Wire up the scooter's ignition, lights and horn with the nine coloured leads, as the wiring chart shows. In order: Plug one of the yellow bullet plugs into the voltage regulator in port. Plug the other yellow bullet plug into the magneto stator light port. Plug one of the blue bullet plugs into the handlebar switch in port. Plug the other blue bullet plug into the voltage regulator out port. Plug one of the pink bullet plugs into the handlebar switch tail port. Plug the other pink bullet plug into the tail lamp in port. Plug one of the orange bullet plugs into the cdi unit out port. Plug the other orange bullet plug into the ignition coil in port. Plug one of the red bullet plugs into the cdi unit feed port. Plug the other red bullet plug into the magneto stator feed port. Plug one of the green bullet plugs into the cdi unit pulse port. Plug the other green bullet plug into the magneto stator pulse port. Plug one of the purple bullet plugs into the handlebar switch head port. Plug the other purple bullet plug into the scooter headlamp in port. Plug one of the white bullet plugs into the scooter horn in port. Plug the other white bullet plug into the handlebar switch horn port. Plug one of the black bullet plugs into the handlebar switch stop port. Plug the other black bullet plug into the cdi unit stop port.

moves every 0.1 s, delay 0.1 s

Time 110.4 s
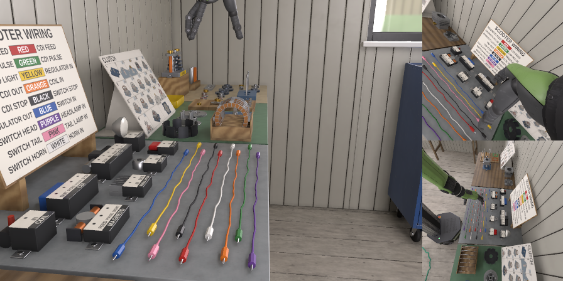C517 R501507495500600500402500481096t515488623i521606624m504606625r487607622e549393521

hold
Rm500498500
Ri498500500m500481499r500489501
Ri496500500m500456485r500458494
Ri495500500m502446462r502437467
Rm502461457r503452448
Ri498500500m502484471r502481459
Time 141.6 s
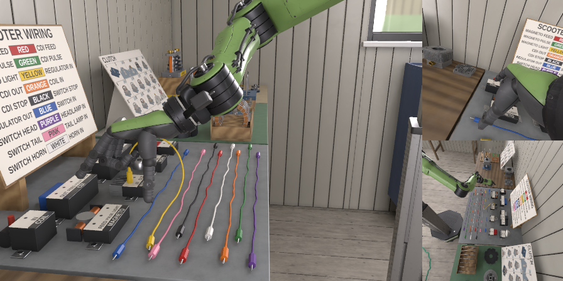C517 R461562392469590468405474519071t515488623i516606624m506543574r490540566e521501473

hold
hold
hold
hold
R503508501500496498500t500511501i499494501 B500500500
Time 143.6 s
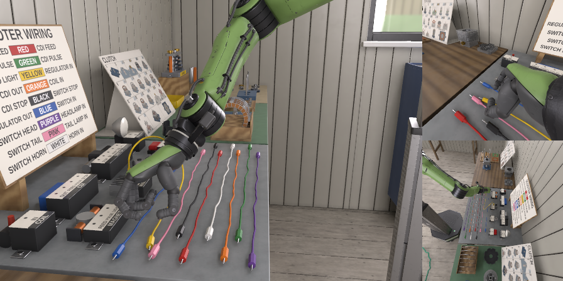C517 R473582400507586450401499485012t517528606i517566608m506543574r490540566e523497479

R498511500498498502500t500500501i500501501r500500501
R499516499498499502500t500498501m500500501r500500501
R500518498498500503500
R500517498
R500513498
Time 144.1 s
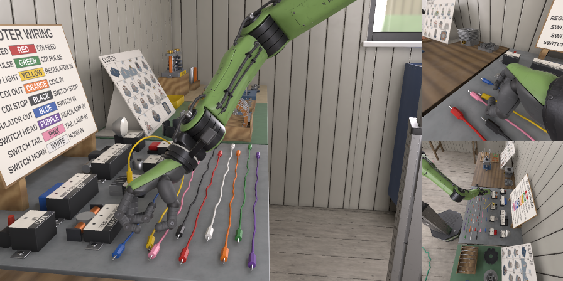C517 R473589400505585448402495483011t517528606i518565608m506544574r490540566e528506478

R500507496499501501500
R501502493
R501503495500501500500
R502506497500501500500
hold
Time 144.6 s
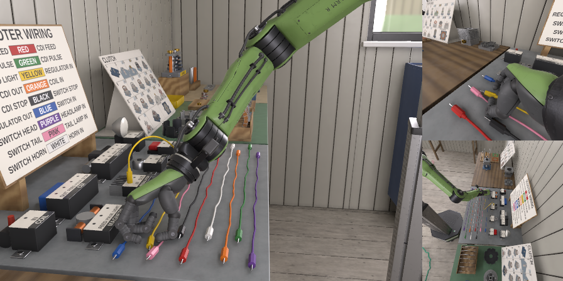C517 R473592398503584447401494484011t517528605i518565608m506544574r490540566e532513476

Rt500504502i500495500
Rt500503502
Ri501494499
Rt500502501i501494500
Rt500502501i501495500
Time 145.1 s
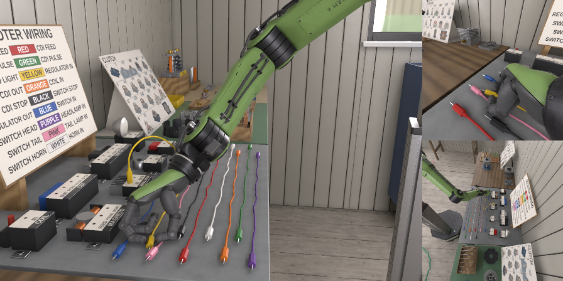C517 R473592398503585447401494484004t518532606i518559608m506543574r490540566e532513476

Rt499503501i500495500
Rt499501499i500497498
Rt499506497i501494496m500500497r500500497
Rt500509496i502490495
Rt500509496i502490495m500500497r500500497
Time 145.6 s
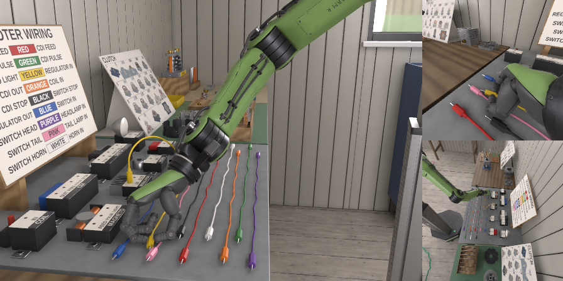C517 R473593398503585447401494485001t519534605i519556608m506543573r490540565e532513476

R500501500m500500497r500500497
R500498500t500509496m500500497
R499492500500500499500m500500497r500500497
R499485500500500499500t500508497m500500497r500500497
R500479500501500498500t500505498i501493497m500500497
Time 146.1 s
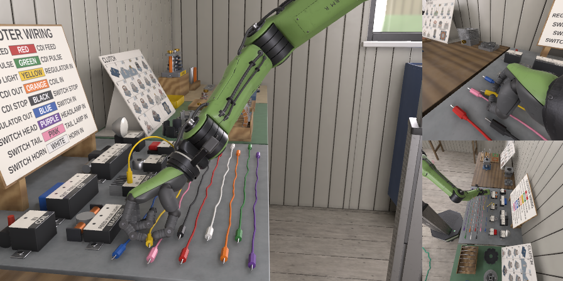C517 R473590397503585447401494485000t518535606i519556608m506544568r490541560e531511477

R501473501502500498500t500504498i501494497m500500497r500501497
R501477500502500498500
R501489499m500501498
Rr500501499
hold
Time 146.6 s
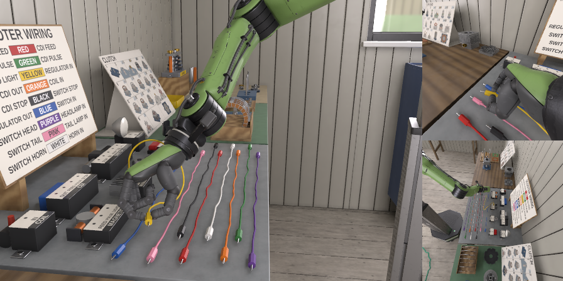C517 R473581397506586449401498485001t518534606i519556609m506544564r490542557e523497478

R500499501
hold
hold
R501500500500500500500
R499498501502500502500
R496495502506500504500
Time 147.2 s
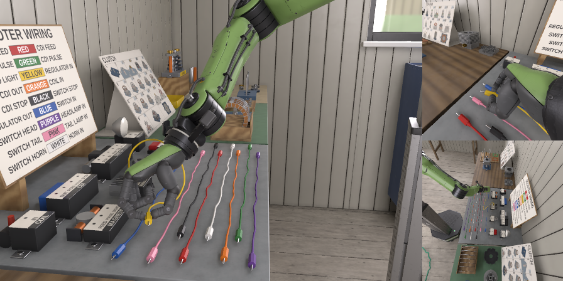C517 R473581398506586449401498485001t518534606i519556609m506545563r490542556e523497478

R493492502509501507500
R492489503512501509500
R491486505514502511500
R490484506514502512500
R490483506514503511500
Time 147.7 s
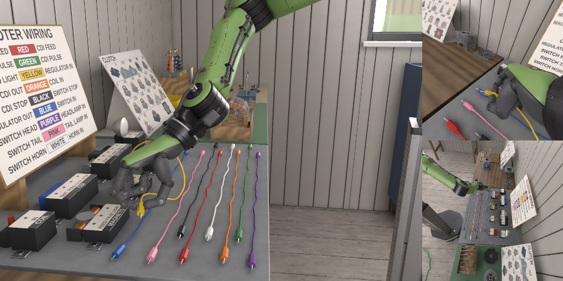C517 R469577400493593465402487485001t517534606i519556609m506545563r490542556e519492476

R490482507514504511500
R490480508514504512500
R490479508514505511500
R490477509514505511500
R491476510514506511500t501505498
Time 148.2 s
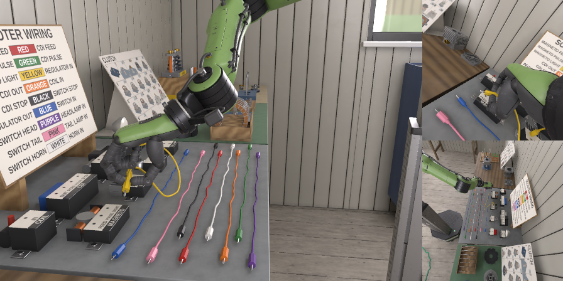C517 R462566405471595491406470486001t518534606i519556609m506545563r490542556e516488474

R491474511514507510500t501504498
R491473511514508510500t501505498r500501500
R490471512514509509500t500506497i501493496
R491470512513509508500t500507496i501492495
R492471512513509507500t501508496i502491495
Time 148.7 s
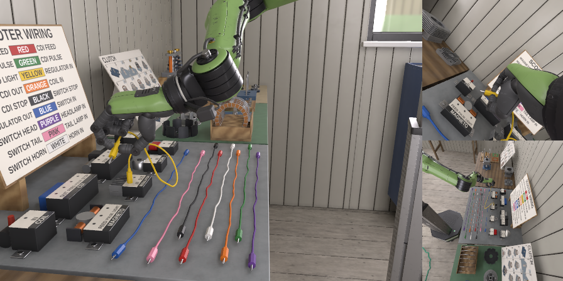C517 R457552412455587519411456489001t518534606i519556609m506545563r490543556e515488471

R493473512511508506500t501509496i502490494
R495477511509508504500m500501499r500500499
R496480509508507503500t501508496i501491495
R498487507506505502500t500505498i501494497
R499493503t501504498i501495497
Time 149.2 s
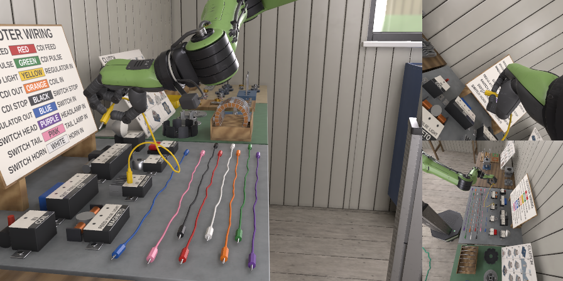C517 R453539418452577542414450493001t517534606i518556609m506545563r490543556e514488468

R500498501m500499501r500500501
hold
Rt500504498
hold
hold
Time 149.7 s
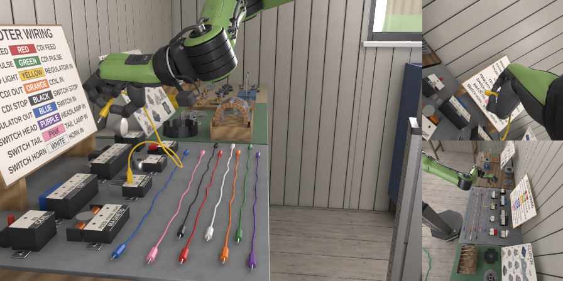C517 R453537419452575545414449493001t518534606i518556609m506545563r490543556e513487468

hold
B500500501
B498500511
B494500529
R501499499 B491500546
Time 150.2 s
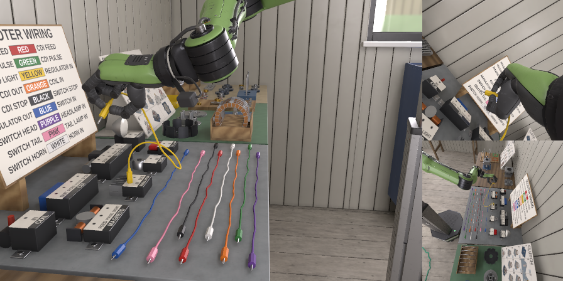C517 R453537416451575544414449491001t518534606i518556609m506545563r490543556e513487467

B490500553
R501499499 B490500548
R500500499 B493500534
hold
R499501501
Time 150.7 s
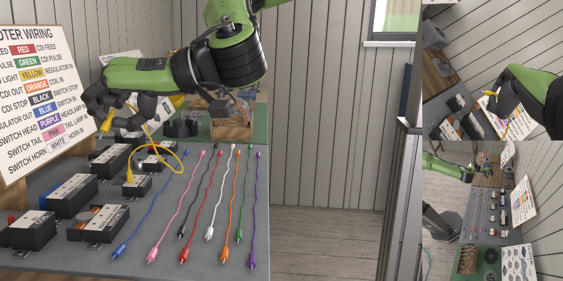C517 R460537392445575535417449478001t518534606i518556609m506545563r490543556e511487451

hold
hold
hold
hold
hold
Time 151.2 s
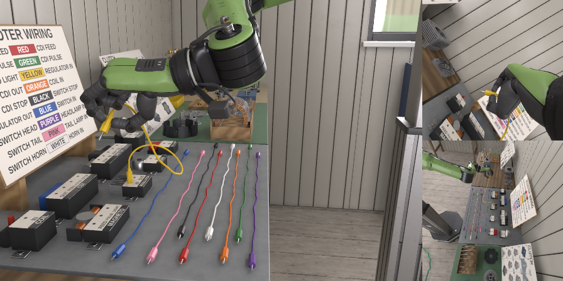C517 R460537393445575536417449478001t518534606i518556609m506545563r490543556e511487451

hold
R500502500
R500507500e500508500
R501515500e500516500
R501522499e500522500
R500526499e501524501
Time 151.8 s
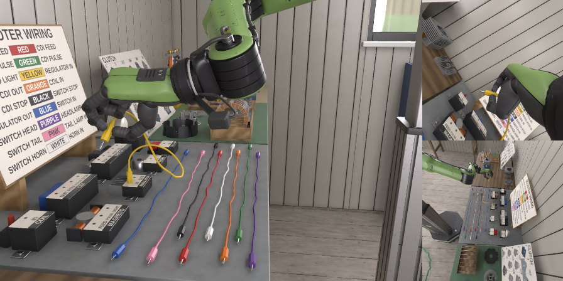C517 R460542393445575536417449478001t518534606i518556609m506545563r490543556e511490451

R500528499e501525501
R500526499e501524501
R500524499e500523500
R500523499e500523500
R501524499e500523500
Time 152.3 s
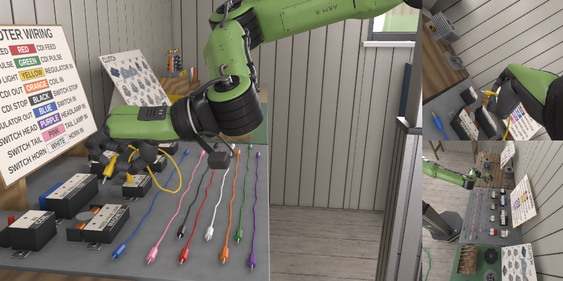C517 R460556393445576535416450478001t518534606i518556609m506545563r490543556e511503451

R501523499e500523500
R501522499e500523500
R500518499e500521499
R500512499e499516499
hold
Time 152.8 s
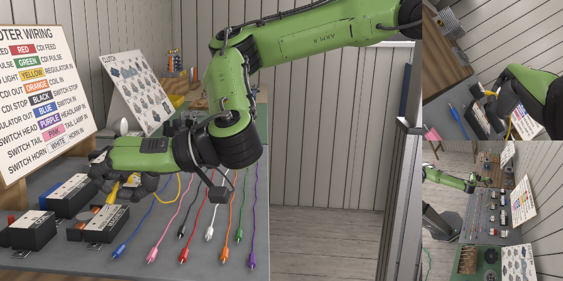C517 R460567393445575536417449478001t518534606i518556609m506545563r490543556e511516451

hold
hold
hold
R500501500
R500500501501501500500
R498497505504503500500
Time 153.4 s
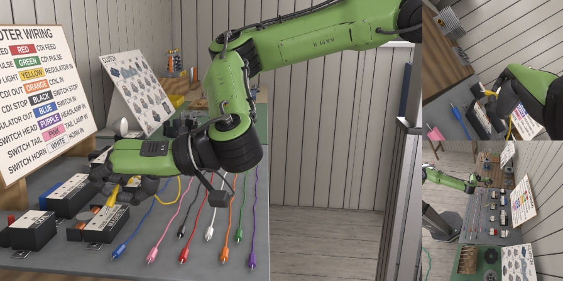C517 R460567393445575536417449478001t518534606i518556609m506545563r490543556e511517451

R495494510508505500500
R493492514512507499500
R492491517514509497500
R492492518515510496500t500505498i501494497
R492494519515510495500t500506497i501493496
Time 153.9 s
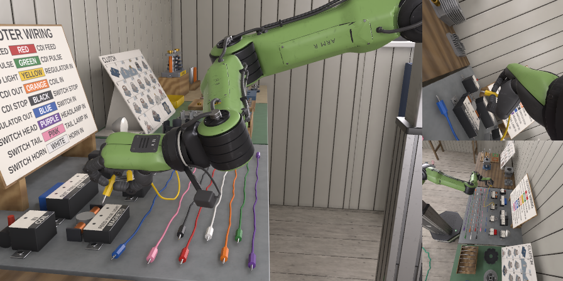C517 R457564399451569553414454479001t518534606i518556609m506545563r490543556e512520450

R492497519514510493500t500507497i501492496
R492499519514509491500t501508496i502491495m500501499
R492501519513509490500t501509496r500500499
R493503519512509489500t501510495i502490494
R492505519511508488500
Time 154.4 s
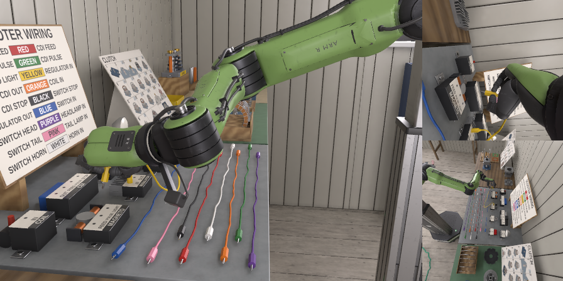C517 R454563410472558576405472486001t517534606i519556609m506545563r490543556e513526446

R492507518509508488500t501507497i502492496
R492508516508507488500t501506497i502493496
R494512514506504488500t501504498i501495497
R496519509503500492500m500499501r500500501
R499524505500497497500
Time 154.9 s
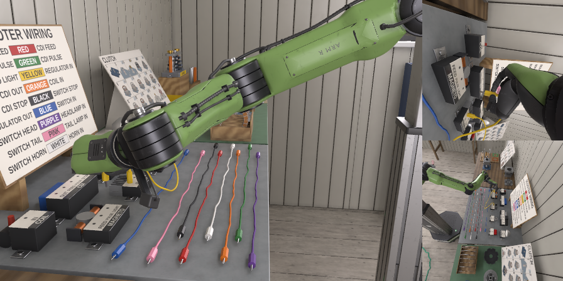C517 R450566420495548588400496496001t517534606i520556609m506545562r490543555e514530441

R500522502499496499500
R500516500499496500500
R500509499
R500503499500499500500
hold
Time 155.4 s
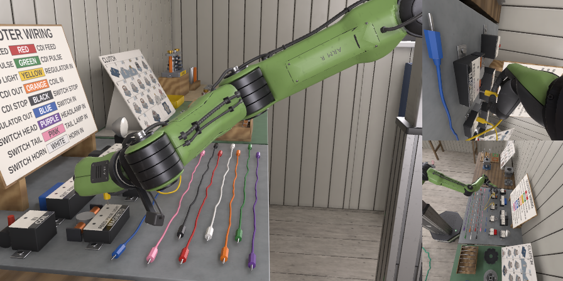C517 R450576421492549587400500490001t517534606i519556609m506544563r490543556e516534442

hold
R501501500499498502500
R501502500499496504500
R501502500499496503500
R501502500
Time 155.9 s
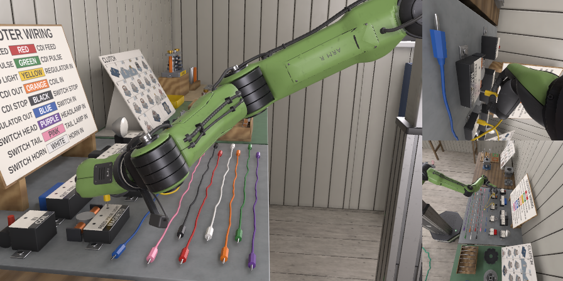C517 R450577421487549586401497487001t517534606i519556609m506544563r490543556e516533444

R500504500500498500500
R500504499500498500500
R500503500
hold
hold
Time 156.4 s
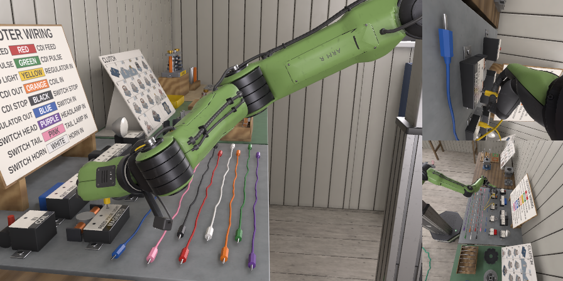C517 R450578421484549585401496484001t517534606i519556609m506544563r490543556e516533445

hold
R501502500500499500500t501505498i501494497
R501504500500497500500
R501506501500497500500t501507497i501492496
R500507501500497500500t502508496i501491495
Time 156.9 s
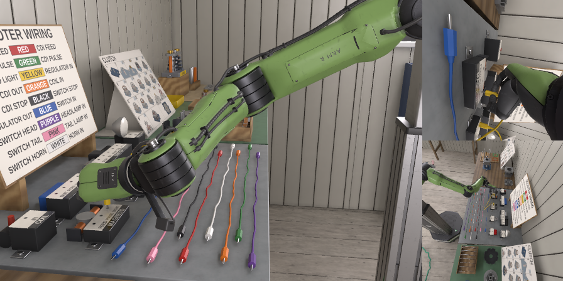C517 R450579421482549585402496481001t517534606i519556609m506544563r490543556e517533446

R500504501t502509495i501490494m500501499r500500499
R500500500500501500500t502510495i502489494
Rt502511494i502488493
Rt502512494
Ri500487492
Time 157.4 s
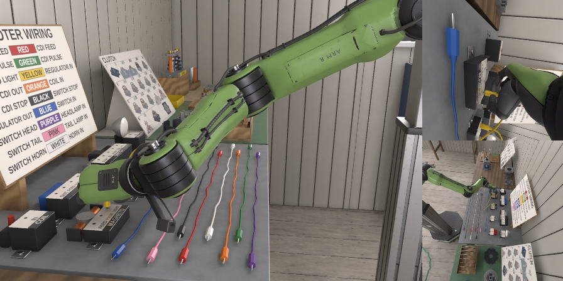C517 R449580421481550585402496481001t517534606i523556609m506545562r490543555e517533446

Ri497487491
hold
Rt504510495i501489493
Rt503506497i501492496
Rt502504498i500495497
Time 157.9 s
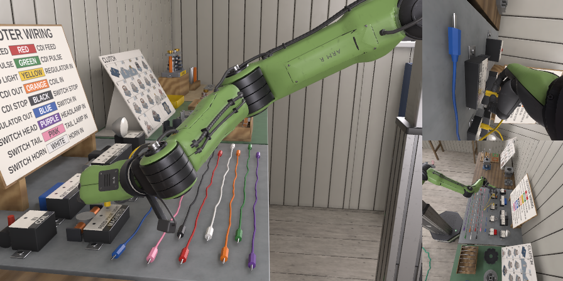C517 R450580421481550585402496481001t517535606i520556609m506545562r490543555e517533446

Rt500501499i500498499
Rt499499500i500501500
Rt499498500i500502500
Rt500496500i500503499
Rt500496500i500504500
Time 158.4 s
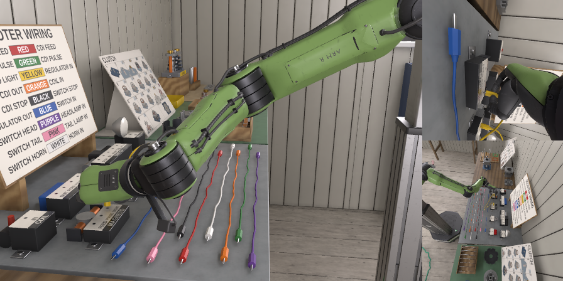C517 R450580421481550585402496481004t516533606i519558609m506545562r490543555e517533446

Rt501496500i499506499m500499505r500498504
Rt501500500i499504499m500499506r500497506
Rm500500506r500497507
Rm500500506r500499506
Rt501501500m500499505r500500504
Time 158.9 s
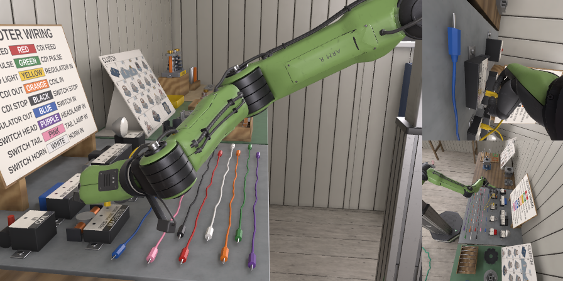C517 R450580421481550585402496481009t517530606i518564608m506545569r490540562e517533446

Rm500500502
Rm500500502r500500501
hold
R500499502501501499500
R500499503502503498500t500504500i501496500
R500500502i501495500
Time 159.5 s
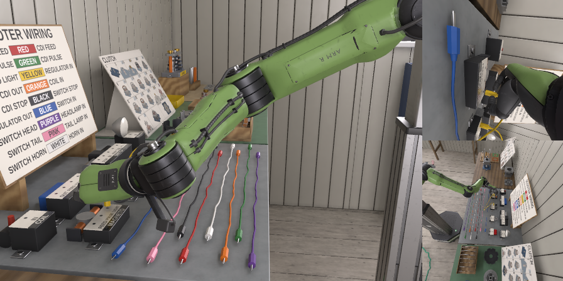C517 R450580421483549586402497482008t518531606i518564608m507544574r490540566e517533446

R500500501t500504500i501495500
Rt500497500i500495500
Rt500497500i500499500
Rt501505497i501494496m500500499r500500499
Rt501514493i502488492m500500497r500500497
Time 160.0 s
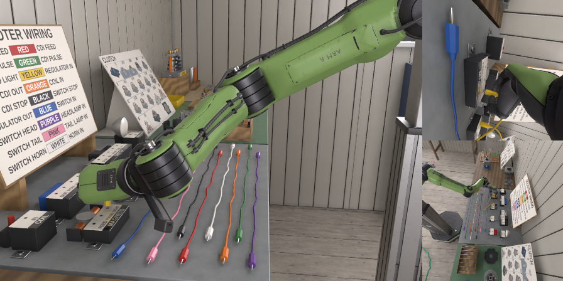C517 R450580422484548586401498483004t518532606i519558608m507544574r490540566e517534445

Rt502518490i503484489
Rt502516491i503485490m500500497r500500497
R501502500500499500500t502517491i504484490m500500497r500500497
R501504500500498500500m500500497
R501506500500497500500m500500497r500501497
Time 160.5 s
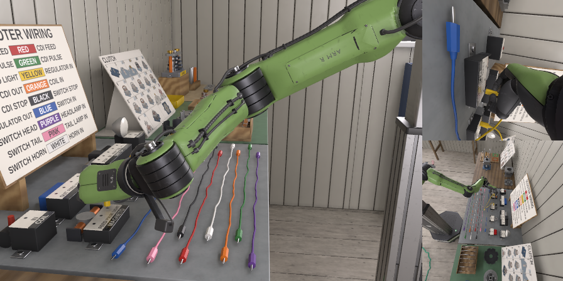C517 R450580422484548586402498482000t517536605i519556607m507544569r490540561e517534446

R501508501500497500500m500500497
R501511501500496499500m500500497r500501497
R501513501500495499500
R502513502500495499500m500500497r500501498
R501510502500496499500
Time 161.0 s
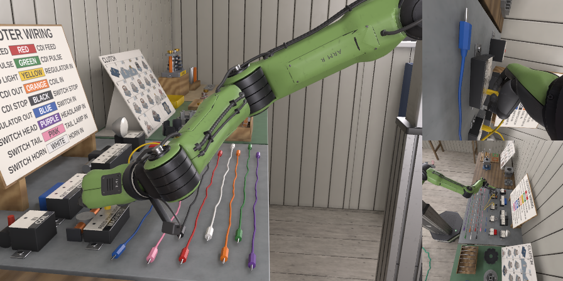C517 R450582422477549584403497476000t516536605i519557607m507544565r490541557e517534448

R501510502
hold
hold
hold
R500503501501502499500
R500499501501505499500
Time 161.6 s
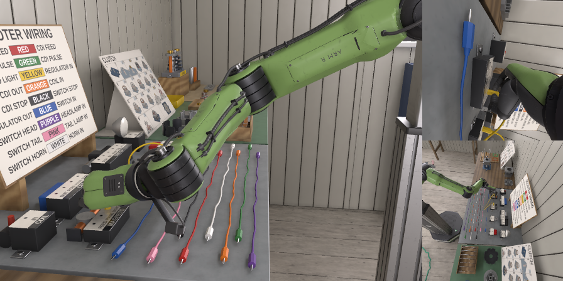C517 R450582421476549584403497474000t515536604i518557607m507544563r490542556e517533449

R500498500501505499500
R500498500t503513493i503487492m500501500r500501500
R501498500500501500500t501505498i501495498
Rt499499500i500501500m500499500r500499500
Rt499498500i500502500m500499500r500499500
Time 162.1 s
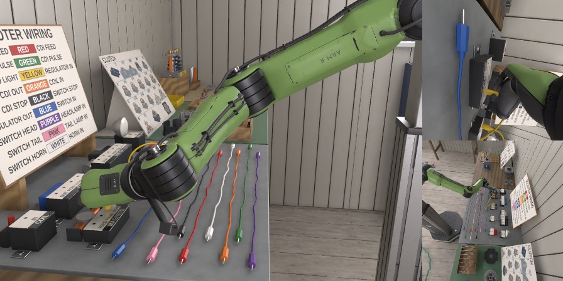C517 R450582421481549585402498479001t516535605i518557608m507545563r490543556e517534447

Rt499497499i499503499
Rt500496501i500503499
Rt500497500
R500500500t501500500i500502500m500500503r500499503
R500500499t501500500m500499506r500499505
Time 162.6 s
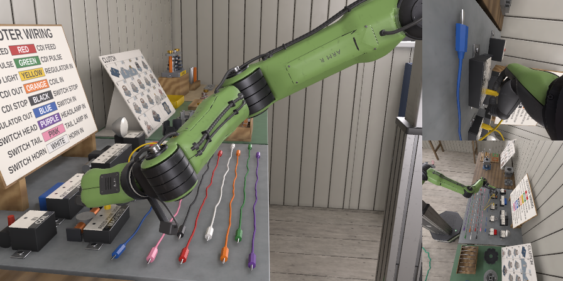C517 R450581421481549585402498480007t516531605i518562607m507544563r490542556e517534447

R502497492499499499500t501500501i499501501m500500506r500499507
R504492484498498499500m500500506r500499506
R505481480t501500501m499500505r500500504
R504470481501499500500m499500504r500500502
R505464486504496502500m500500502r500500501
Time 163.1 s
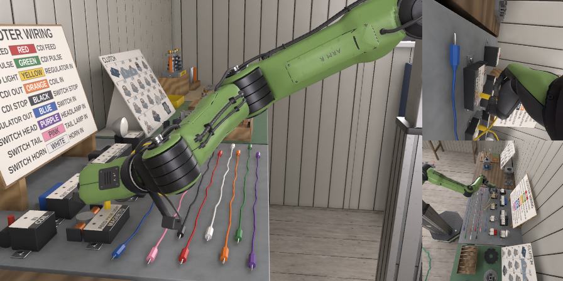C517 R451576415480550584403498478007t517531607i518563608m506543572r490540565e517534445

R506463492507493504500r500500501
R506468497510491504500
R505474500511492504500m500501501
R504481501509494503500
R503485501508496503500
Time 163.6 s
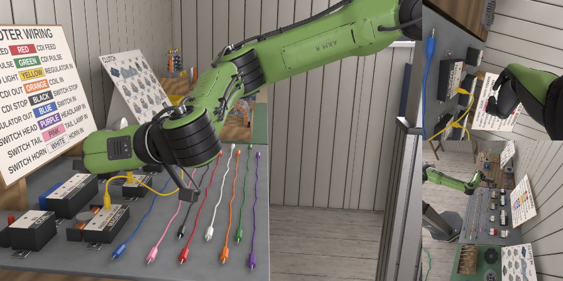C517 R453559412466536587407496464007t517531607i518563608m506543574r490540566e513524447

R502492501
R501497501502499500500
hold
hold
hold
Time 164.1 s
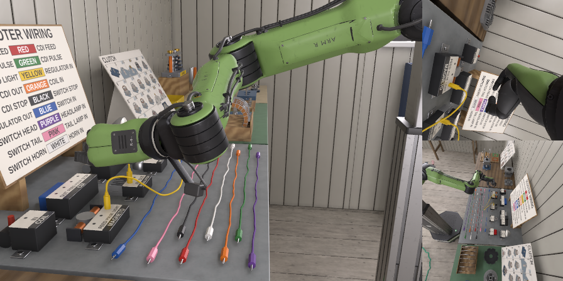C517 R454555412462530588408497461007t517531607i518563608m506544574r490540566e511520448

hold
Rt500499501i499502502
Rt501492509i498510511
Rt501480516i497525516
Rt501467515i497533512
Rt500469507i500526504
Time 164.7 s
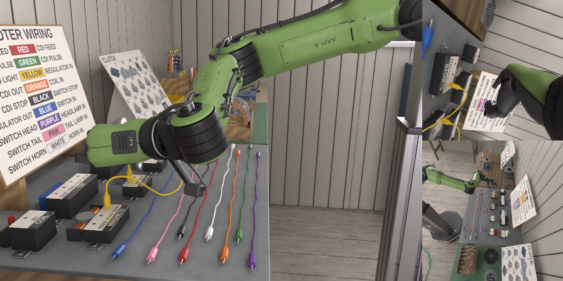C517 R454555412462530588408497461032t518516620i514583624m506544574r490540566e511520448

Rt497479500i501513499
Rt497490498i502506498
Ri501504499
hold
hold
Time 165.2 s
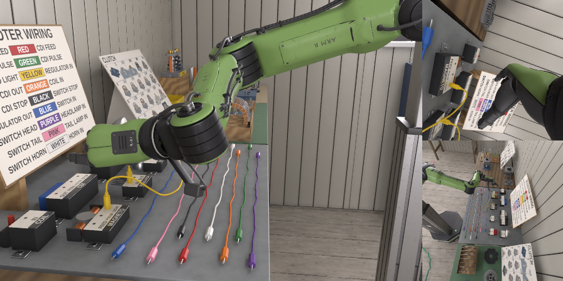C517 R454555412462530588408497461072t516488623i516606623m506544574r490540566e511520448

hold
B497500496
B489500485
B478501469
B467501454
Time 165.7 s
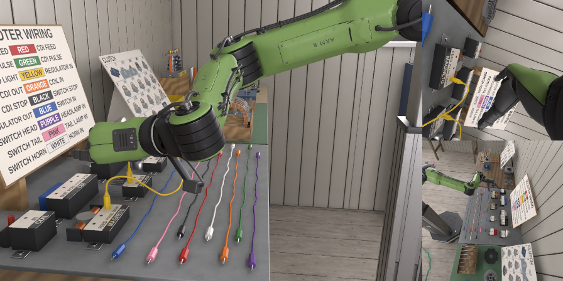C517 R453556420465530589407497465072t516488623i516606624m506544574r490540566e512520452

R501499505 B459502444
B454502437
R501500501 B452503433
B453503434
B458502440
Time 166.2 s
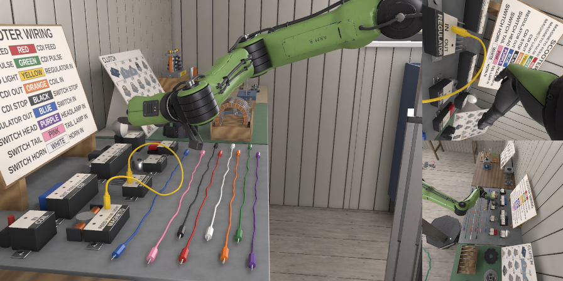C517 R461556486487530595401497487072t516488623i516606624m506544574r490540566e524520500

B466501452
R500499497 B476501465
B487500481
R499499497500500500500
R499500496
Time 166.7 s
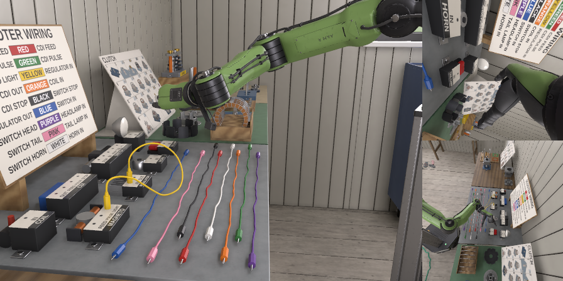C517 R473556522499530595400497500072t516488623i516606624m506544574r490540566e539520532

hold
hold
R501501501499500500500t500502501i500499501 B500500500
R503509498497500501500t499514502i499491502
R506519495494500502500t499516501i499489501
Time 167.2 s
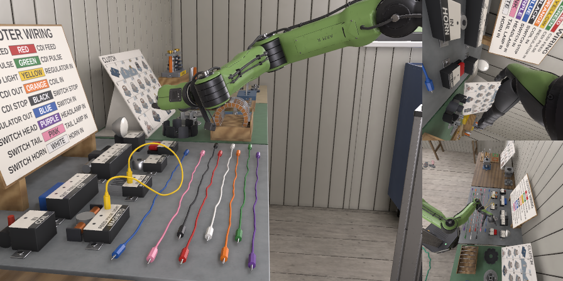C517 R472556521499531595400497500070t515489623i516604624m506544574r490540566e539520532

R510528493491500502500t500513500i500485501
R511532493489500503500t500509499i500488500
R511531493489500503500t500513500i500488500
R510528493490500502500t500515500i500488500
R508524493492500501500t500513500i500488500
